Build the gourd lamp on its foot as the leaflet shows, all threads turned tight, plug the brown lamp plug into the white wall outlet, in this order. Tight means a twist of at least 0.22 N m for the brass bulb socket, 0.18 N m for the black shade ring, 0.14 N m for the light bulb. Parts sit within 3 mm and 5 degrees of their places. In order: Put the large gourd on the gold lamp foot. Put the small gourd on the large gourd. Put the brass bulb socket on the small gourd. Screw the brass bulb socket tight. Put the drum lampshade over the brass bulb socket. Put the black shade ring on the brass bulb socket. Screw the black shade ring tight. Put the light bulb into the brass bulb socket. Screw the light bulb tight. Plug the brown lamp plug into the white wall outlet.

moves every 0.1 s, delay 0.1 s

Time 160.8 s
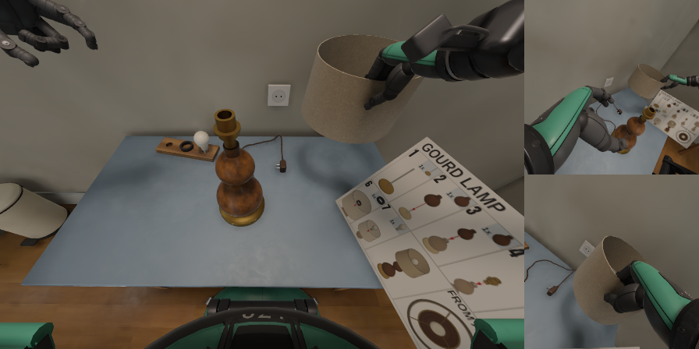C553 R553545331496596528484472595000t516540624i520555625m503550625r488549621l473558609e626528245 L420525331574557465458500409075t515498624i524409625m507408625r490460566l479461560e375528248 E500545

R487470480500481501500
R486471480500481500500t501537479i499478489
R484471480500481501500
R483472480500480501500
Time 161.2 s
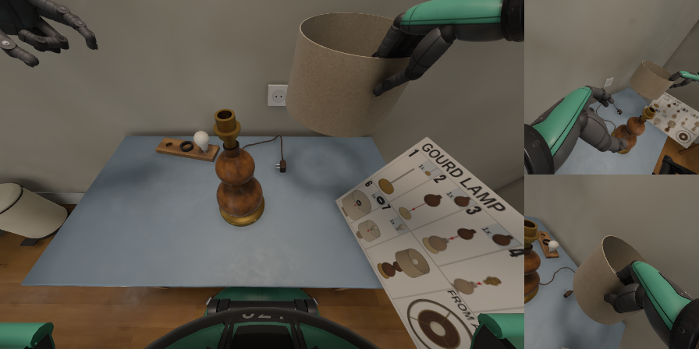C553 R548533322489596525459472587000t516540624i520555625m503550625r488549621l473558609e627526242 L420525331574557465458500409075t515498624i524409625m507408625r490460566l479461560e375528248 E500545

R481472481500480501500
R480474482500481501500e496491512 Le499500500
R478475483499481501500
R476477483499481500500
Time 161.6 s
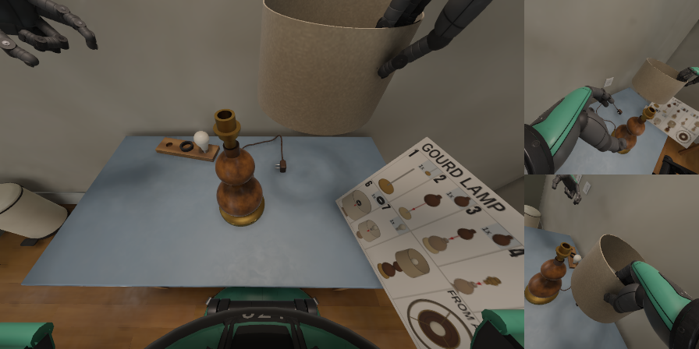C553 R540522313482596521436472572000t516540624i522554625m503550625r487550622l473558609e626523245 L420525331574557465458500409075t515498624i524409625m507408625r490460566l479461560e375528248 E500545

R474479485500481500500
R472482487500482501500
R470485490500481501500
R468489493500481501500
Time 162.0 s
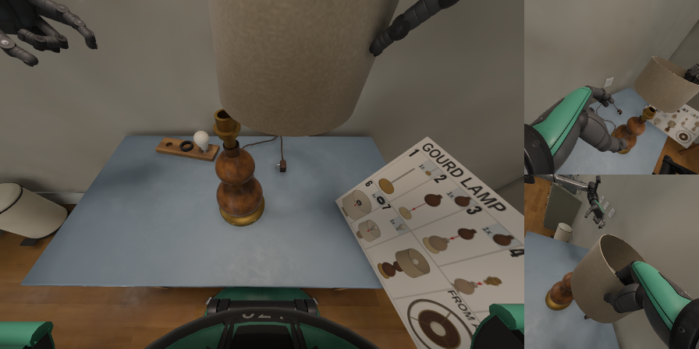C553 R529513306477596515419473552000t516540624i522555625m503550625r487550622l473558609e622519255 L420525331574557465458500409075t515498624i524409625m507408625r490460566l479461560e375528248 E500545

R467495498500482501500e483494529
R468502502500483501500e483497527
R473510504500485501500t500537478m502488493e486502522
R479516505500488501500e491508516
